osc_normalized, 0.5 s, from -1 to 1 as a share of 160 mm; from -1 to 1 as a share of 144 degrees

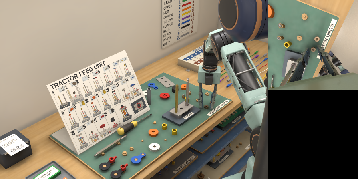R 640 -176 839, -1 1 -100, -53 -85 0, 34. Base. Camera -520 593 1748, 81 -29 -52, -36 -93 -4

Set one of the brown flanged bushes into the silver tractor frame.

[0.000, -0.001, -0.002, 0.000, 0.000, 0.000, 0.99, 0.000, 0.000, 0.000]
